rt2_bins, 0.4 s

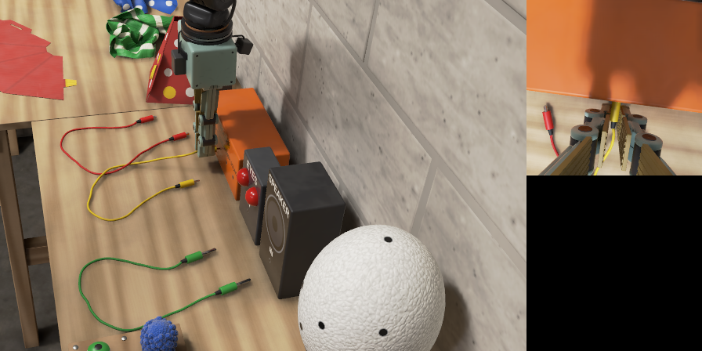R 789 572 57, 3 0 -100, -1 -100 0, 10. Camera 464 -554 912, 29 73 -62, 95 -31 9

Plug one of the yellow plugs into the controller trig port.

0 138 128 128 127 124 128 255
